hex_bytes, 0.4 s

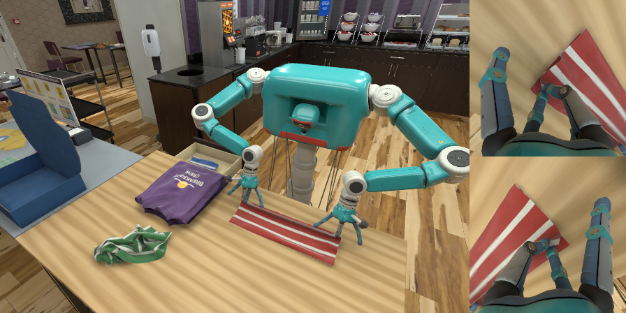R 31 750 793, -13 96 -23, 48 26 84, 0, tips 0 -3 124, 85 0 118, 0 4 127, -76 0 122. L 364 753 607, -14 97 -21, -47 -25 -84, 0, tips 0 1 122, 75 0 122, 0 -6 128, -83 0 119. Base. Camera 1590, -1 55 84, 100 2 0

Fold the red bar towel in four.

7FB834805800800800FFF8008008008008008008008008008008008007FC7D47FE800800800FFF800800800800800800800800800800800800800800800
